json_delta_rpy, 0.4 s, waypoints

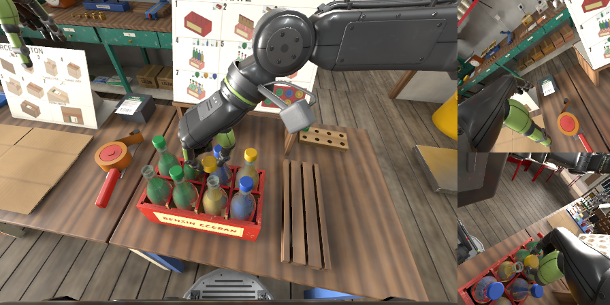R 306 39 303, 0 0 -100, -25 97 0, 13, tips 15 27 124, 15 64 126, 6 45 63, -10 42 56, -22 42 51. L 522 389 416, 0 0 -100, -100 -1 0, 96, tips 15 12 123, 21 -106 124, 4 -106 125, -13 -107 122, -28 -104 102. Base. Head 0 52. Camera 99 3 599, 62 0 -79, 0 -100 0

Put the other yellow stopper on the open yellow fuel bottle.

{"right": {"position": {"x": -0.1, "y": -1.1, "z": -5.3}, "rotation": {"roll": 0.5, "pitch": -0.5, "yaw": 0.4}, "grip": 0.00, "thumb": {"thumb_x": 0.7, "thumb_y": 13.5, "thumb_z": -3.2}, "index": {"index_x": 1.9, "index_y": -13.7, "index_z": -4.0}, "middle": {"middle_x": 0.0, "middle_y": 0.1, "middle_z": 0.0}, "ring": {"ring_x": -0.2, "ring_y": 0.3, "ring_z": -0.1}, "little": {"little_x": 0.4, "little_y": 0.0, "little_z": -0.1}}, "left": {"position": {"x": 0.0, "y": -0.8, "z": 0.4}}, "base": {"forward": 0.1, "left": 0.0, "turn_left": 0.0}, "head": {"pan": -0.1, "tilt": -0.1}}
